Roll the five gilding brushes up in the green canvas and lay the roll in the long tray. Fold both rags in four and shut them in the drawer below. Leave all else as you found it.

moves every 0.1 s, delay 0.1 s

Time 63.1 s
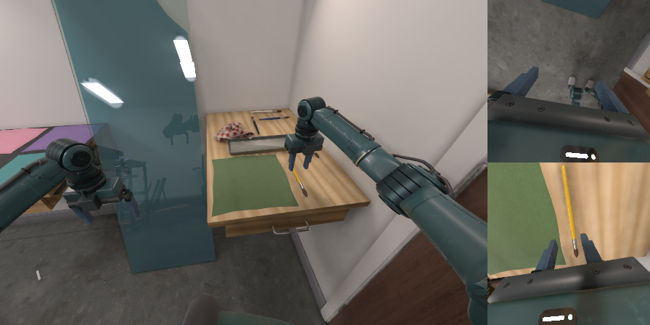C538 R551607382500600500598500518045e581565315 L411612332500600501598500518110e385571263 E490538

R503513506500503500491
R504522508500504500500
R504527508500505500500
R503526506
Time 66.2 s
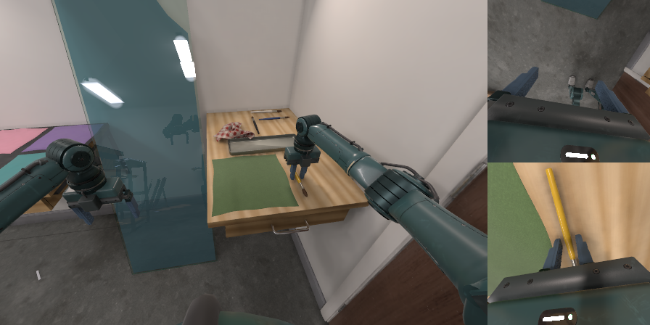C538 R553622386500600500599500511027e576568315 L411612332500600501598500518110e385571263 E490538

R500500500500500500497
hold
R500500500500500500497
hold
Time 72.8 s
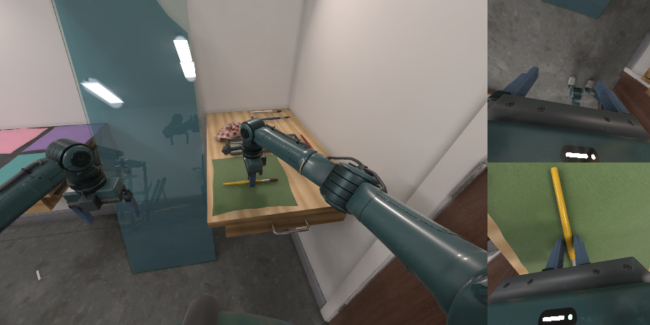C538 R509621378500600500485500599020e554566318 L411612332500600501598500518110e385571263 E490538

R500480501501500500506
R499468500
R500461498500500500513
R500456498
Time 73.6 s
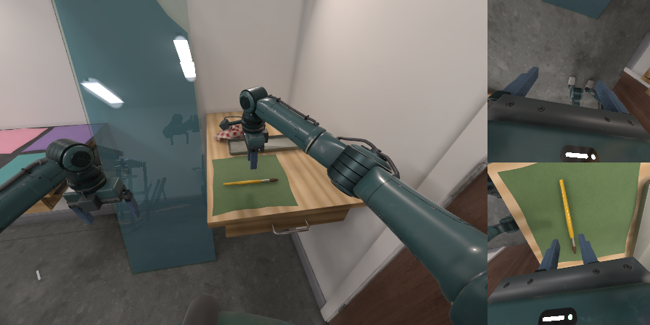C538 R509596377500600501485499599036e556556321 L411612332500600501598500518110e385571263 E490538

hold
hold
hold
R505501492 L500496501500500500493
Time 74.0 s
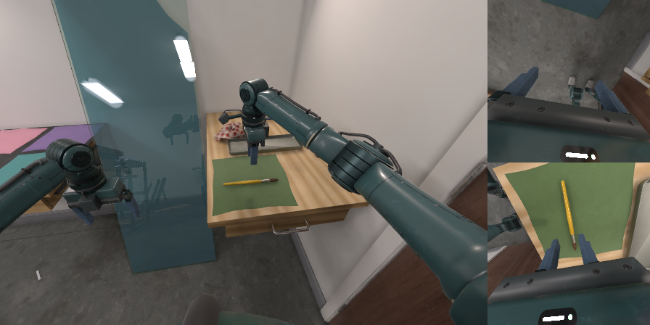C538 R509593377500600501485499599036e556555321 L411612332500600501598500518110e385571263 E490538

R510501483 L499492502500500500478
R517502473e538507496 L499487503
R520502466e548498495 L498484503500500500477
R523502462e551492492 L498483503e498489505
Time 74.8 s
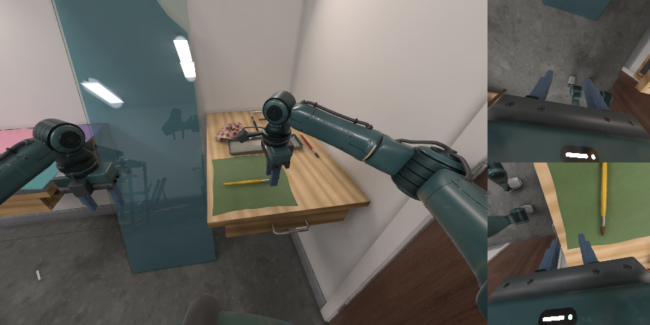C538 R524595353500600501484499599036e585555316 L410600335500600501598500518054e384564266 E490538

R522502462 L498483503500500500487e497482505
R518502469 L498486503e498487503
R513501477 L498490502
R507501488 L499496501
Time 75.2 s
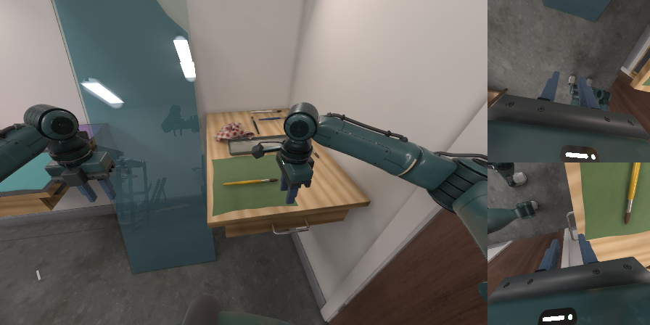C538 R532596338500600501485499599036e600557308 L409594336500600501598500518036e383558268 E490538

hold
L500500500
hold
hold
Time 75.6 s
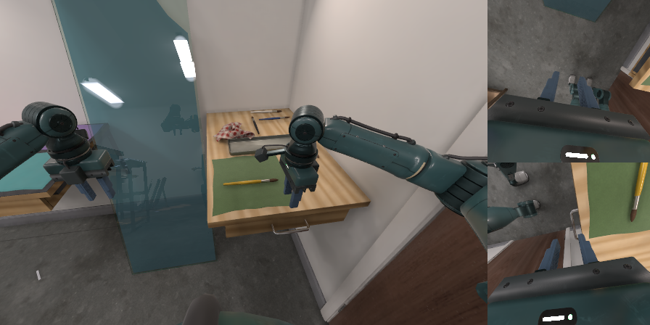C538 R533596337500600500485500599036e600557308 L409593336500600500598500518036e383558268 E490538

B501502497
B502504492
B503508487
B504511481
B506515476
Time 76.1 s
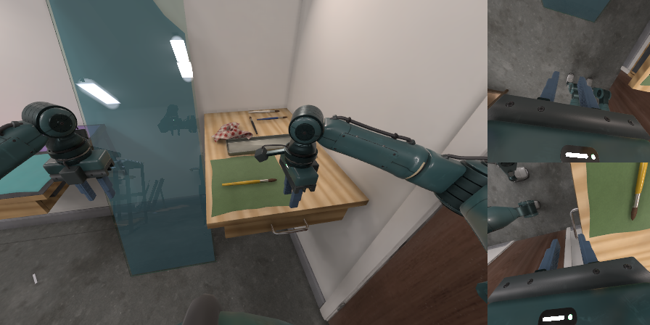C538 R533596337500600500485500599036e600557307 L409593336500600500598500518036e383558269 E490538

B508518470
B509521466
B510523460
B512526456
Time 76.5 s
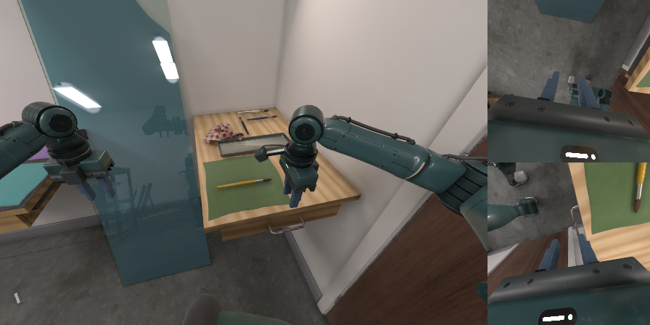C538 R533596337500600500485500599036e600557306 L409593336500600500598500518036e383558270 E490538

B513529451
B514531448
B515532445
B516534442
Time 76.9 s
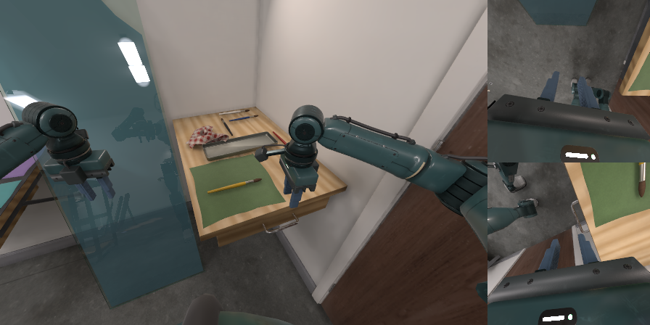C538 R533596337500600500485500599036e600557306 L409593336500600500598500518036e383558271 E490538

R500500500 B517536438
B517538436
B517538435
B518539433
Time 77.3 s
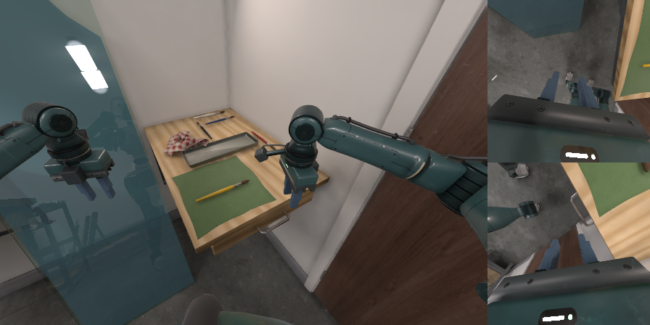C538 R533596337500600500484500599036e600557306 L409593336500600500598500518036e382558271 E490538

B519539432
B519540432
B519540432
B519539433
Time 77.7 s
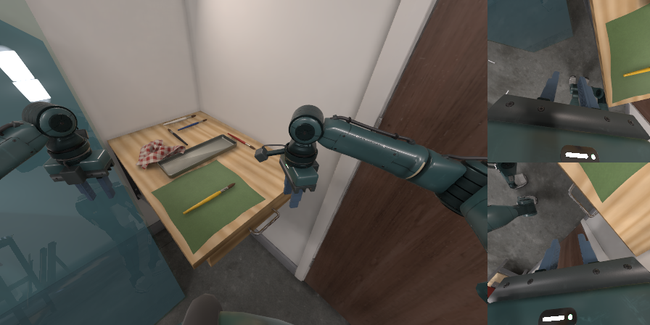C538 R533596337500600500485500599036e600557306 L409593336500600500598500518036e382558271 E490538

B518538434
B517538435
B517537437
B516535441
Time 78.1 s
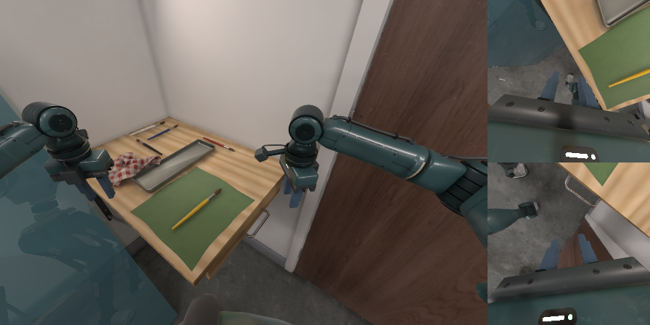C538 R533596337500600500485500599036e600557306 L409593336500600500598500518036e382558271 E490538

B516533443
B515532445
B513530450
B512528453
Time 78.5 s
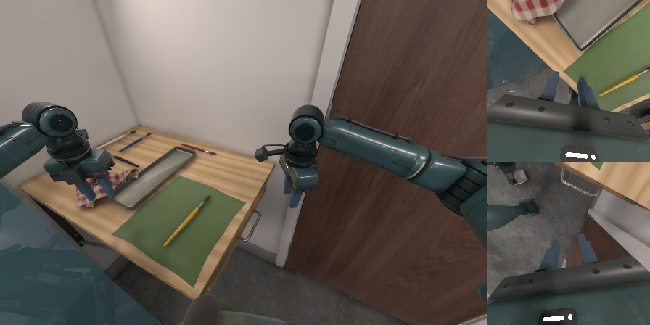C538 R533596337500600500485500599036e600557306 L409593336500600500598500518036e383558270 E490538

B511525458
B510521463
B508519468
B507516472
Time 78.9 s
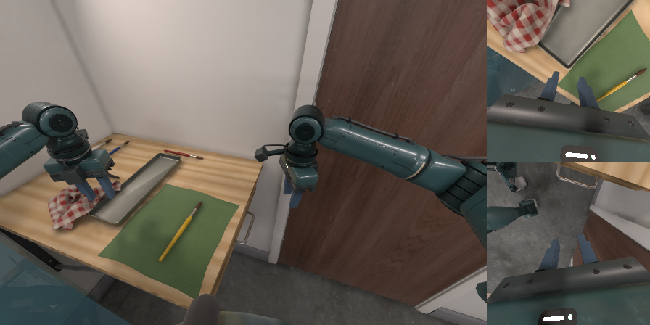C538 R533596337500600500485500599036e600557307 L409593336500600500598500518036e383558269 E490538

B505513478
B504510483
B503507489
B502503494
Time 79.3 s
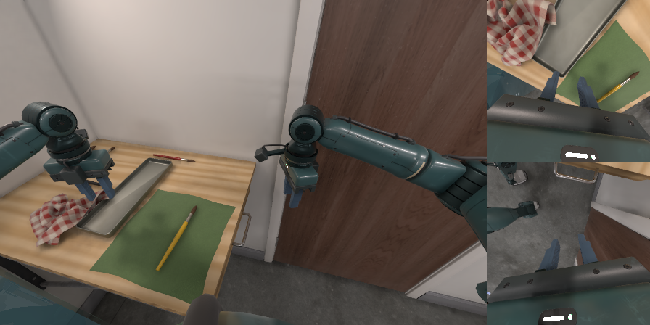C538 R533596337500600500485500599036e600557308 L409593336500600500598500518036e383558268 E490538

hold
B500501499
B500502497
B501504495
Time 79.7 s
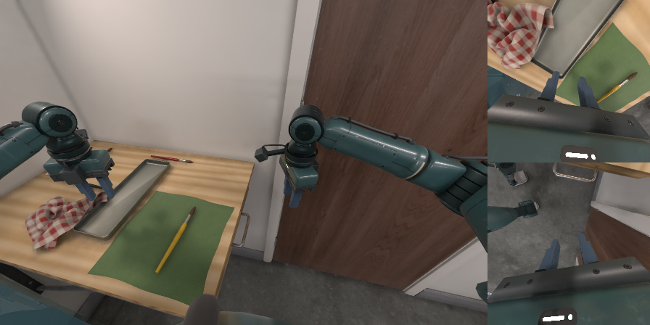C538 R533596337500600500485500599036e600557308 L409593336500600500598500518036e383558268 E490538

B502504493
B502505491
B502506490
B503507489
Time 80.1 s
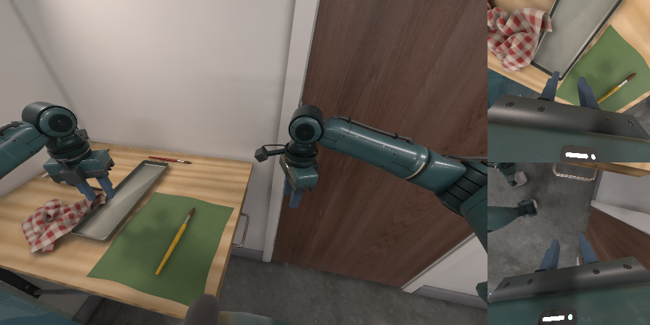C538 R533596336500600500485500599036e600557307 L409593336500600500598500518036e383558268 E490538

B503508488
B504508487
B504509486
B504509485
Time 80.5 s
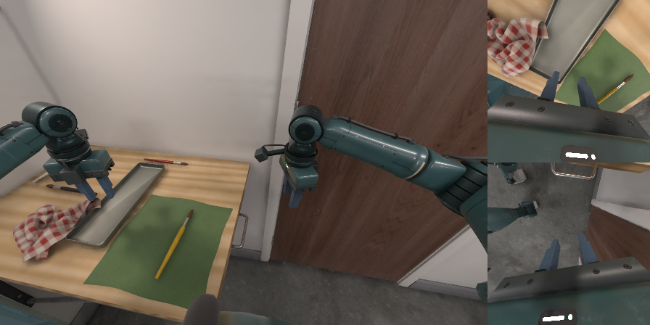C538 R533596337500600500484500599036e600557308 L409593336500600500598500518036e383558269 E490538

B504509483
B504510483
B504510483
B504510483
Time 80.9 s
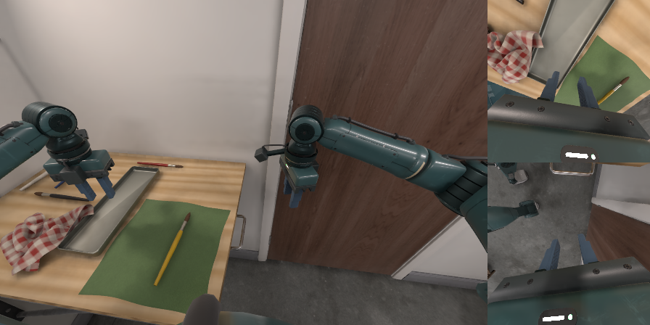C538 R533596337500600500485500599036e600557307 L409593336500600500598500518036e383558268 E490538

B504510483
B504510483
B504510483
B504510483
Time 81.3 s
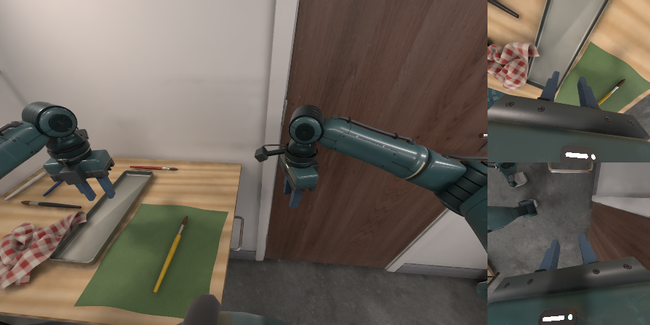C538 R533596337500600500485500599036e600557307 L409593336500600500598500518036e383558269 E490538

B504510484
B504509485
B504508486
B503508487
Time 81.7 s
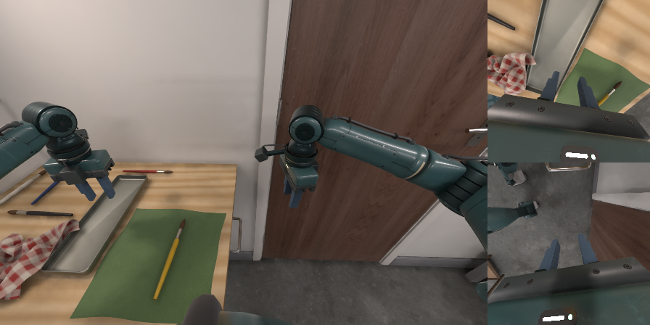C538 R533596337500600500485500599036e600557307 L409593336500600500598500518036e383558268 E490538

B503507488
B502506490
B502505491
B502505492
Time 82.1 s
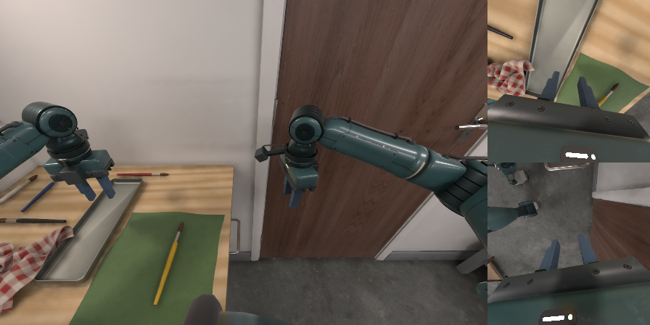C538 R533596337500600500485500599036e600557308 L409593336500600500598500518036e383558268 E490538

B502504493
B501503496
B500502497
hold
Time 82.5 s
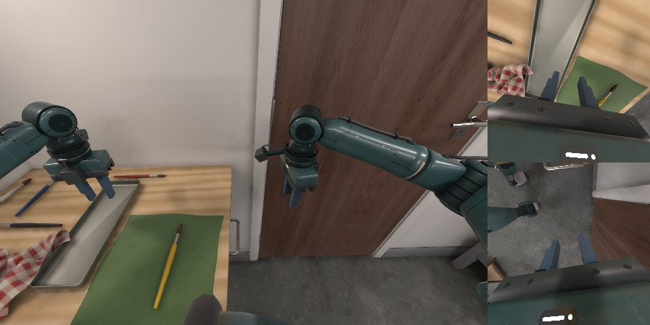C538 R533596336500600500485500599036e600557308 L409593336500600500598500518036e383558268 E490538

hold
hold
B501501499
B501501498
B501502497
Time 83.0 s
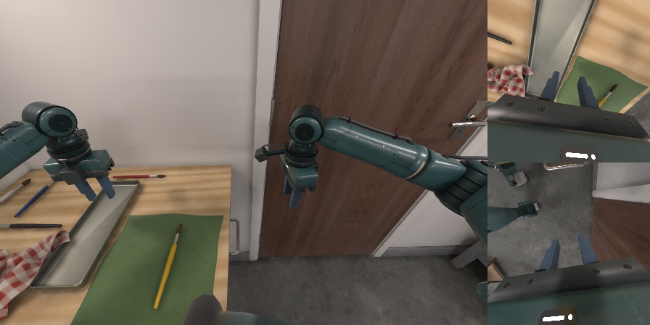C538 R533596337500600500485500599036e600557308 L409593336500600501598500518036e383558268 E490538

B501502497
B501502496
B501502495
B501503495
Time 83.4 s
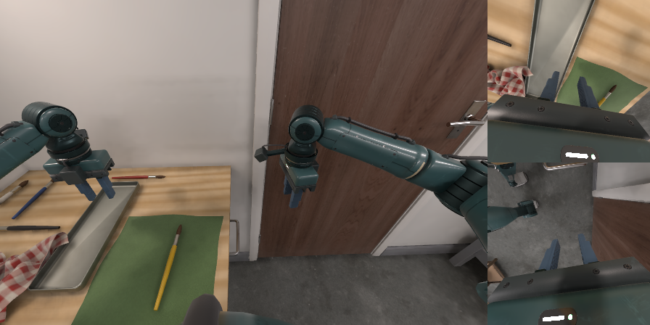C538 R533596337500600500485500599036e601557308 L409593336500600500598500518036e383558268 E490538

B501504495
B501504494
B502504494
B502504493
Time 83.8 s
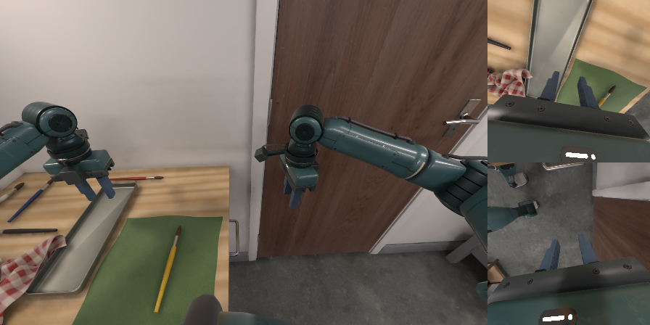C538 R533596337500600500485500599036e600557308 L409593336500600500598500518036e383558268 E490538

B502504493
B502504493
B502504492
B502505492
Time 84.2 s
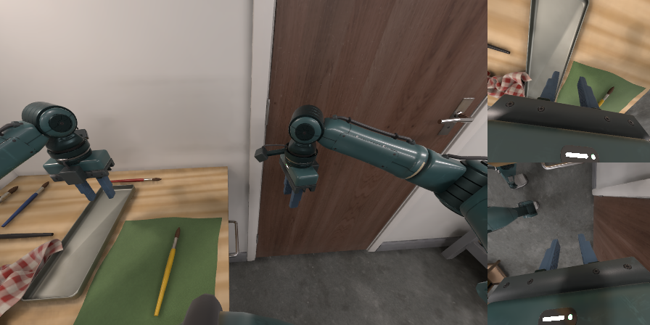C538 R533596337500600500485500599036e600557308 L409593336500600500598500518036e383558268 E490538

B502505492
B502505492
B502505491
B502506491
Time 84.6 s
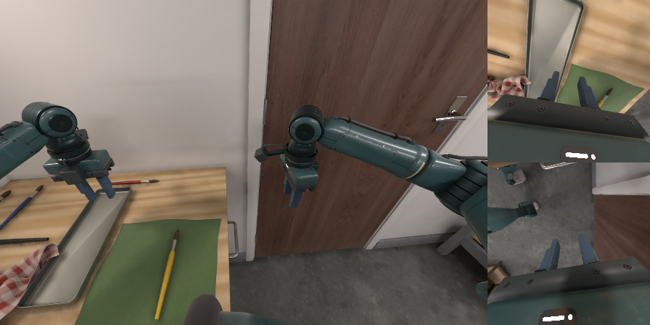C538 R533596337500600500485500599036e600557308 L409593336500600500598500518036e383558268 E490538

B502507491
B502507491
B502507491
B503506491
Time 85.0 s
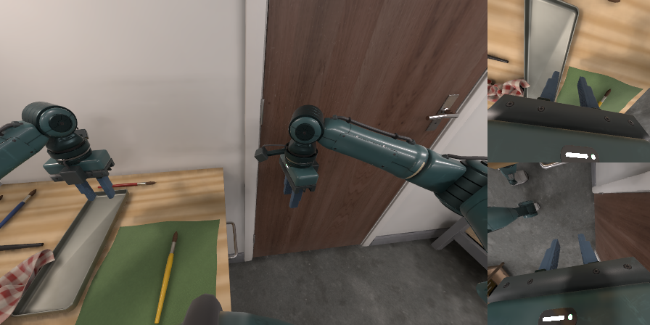C538 R533596337500600500485500599036e600557308 L409593336500600500598500518036e383558268 E490538

B503506491
B501496508
B501488521
B502487522
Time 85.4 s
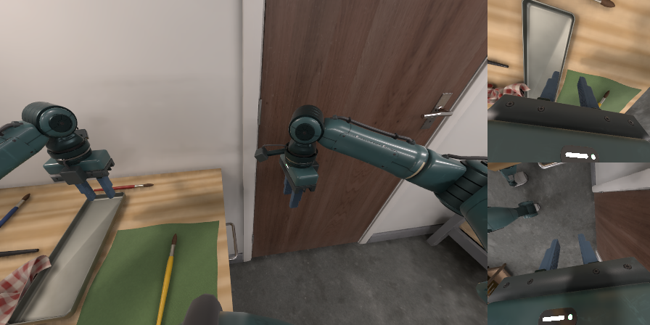C538 R533596336500600500485500599036e601557309 L409594336500600500598500518036e384558267 E490538

hold
hold
hold
hold
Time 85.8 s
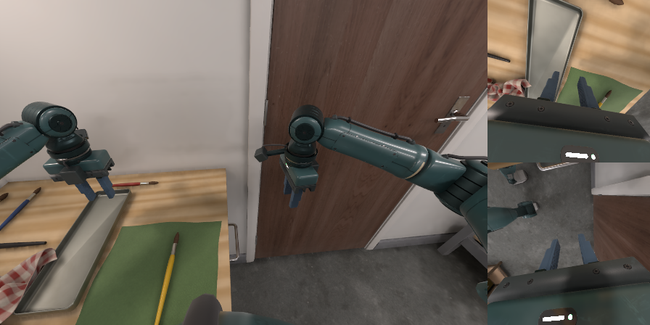C538 R533596337500600500485500599036e601557308 L409594336500600500598500518036e384558268 E490538

hold
hold
hold
hold
hold
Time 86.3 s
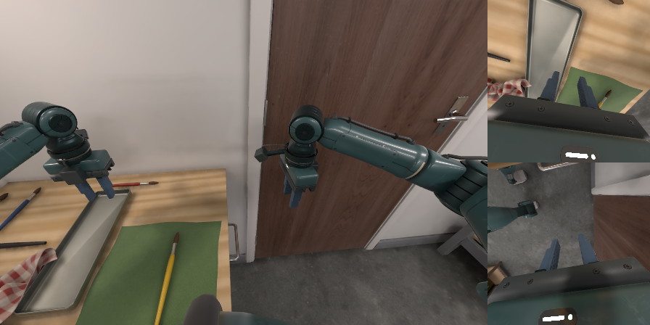C538 R533596337500600500485500599036e600557308 L409593336500600500598500518036e383558268 E490538

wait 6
B499498503
B498496507
B498495509
B499496507
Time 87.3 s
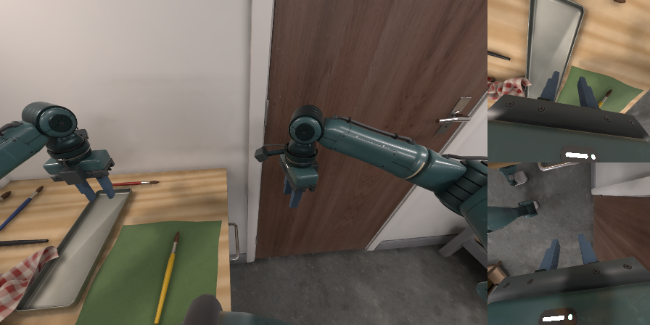C538 R533596337500600500485500599036e600557308 L409593336500600501598500518036e383558268 E490538

B500501498 E503500
E520502
E550504
E584507
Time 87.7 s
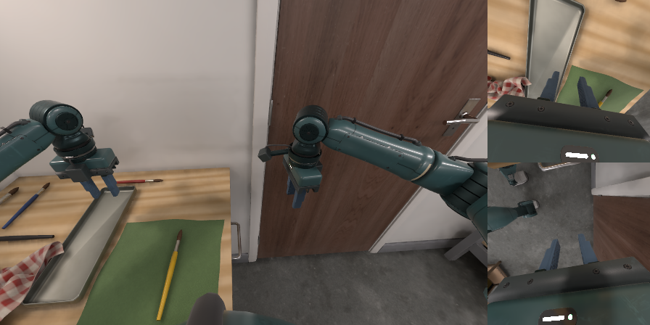C538 R541596334500600500491500600036e606557301 L416593342500600500599500511036e386557276 E494538

E613509
E629511
E629511
E611509
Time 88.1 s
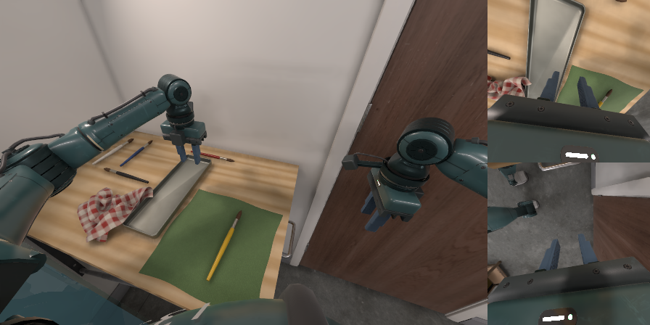C540 R580595309500600500533500594036e626556252 L471593368500600500595500469036e416557320 E518540

E578506
hold
hold
hold
